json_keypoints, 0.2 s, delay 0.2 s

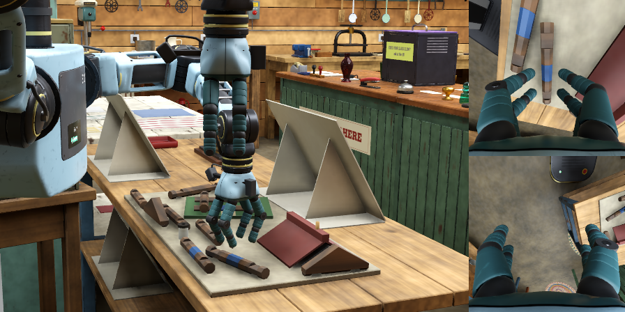R 376 -258 348, 0 0 -100, 0 100 0, 112, tips 19 -66 131, 19 66 131, -19 66 131, -19 -66 131. L 398 147 76, 0 0 -100, 77 64 0, 33, tips 19 24 131, 19 -25 131, -19 -25 131, -19 25 131. Base. Camera 384 -1210 516, 1 98 -20, 100 0 1
{"right": {"points": [376.7, -258.2, 468.3, 376.5, -323.9, 348.2, 376.5, -192.2, 348.4], "thumb": [18.6, -65.9, 131.2], "index": [18.6, 65.7, 131.2], "middle": [-18.6, 65.7, 131.2], "ring": [-18.6, -65.7, 131.2]}, "left": {"points": [397.5, 146.7, 196.5, 418.0, 163.9, 76.5, 377.0, 129.6, 76.5], "thumb": [18.6, 24.5, 130.7], "index": [18.6, -25.2, 130.9], "middle": [-18.6, -24.8, 130.8], "ring": [-18.6, 25.1, 131.2]}, "base": [0.0, 0.0, 0.000]}

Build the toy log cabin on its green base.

{"right": {"points": [376.9, -258.2, 468.2, 376.8, -323.9, 348.1, 376.8, -192.2, 348.3]}, "left": {"points": [397.2, 147.0, 151.9, 417.8, 164.3, 31.9, 376.7, 129.9, 31.9], "thumb": [18.6, 24.7, 130.8], "index": [18.6, -25.3, 130.9], "middle": [-18.6, -24.9, 130.8], "ring": [-18.6, 25.0, 131.3]}, "base": [0.0, -0.2, 0.000]}
